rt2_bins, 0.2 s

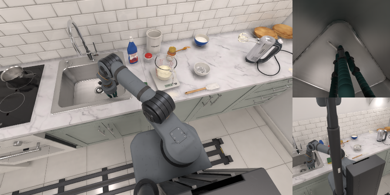R 582 287 744, 2 0 -100, -100 -2 -2, 25. Base. Camera 6 153 1638, 50 -12 -86, -24 -97 0

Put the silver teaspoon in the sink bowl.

0 128 128 134 128 128 128 125 128 128 128
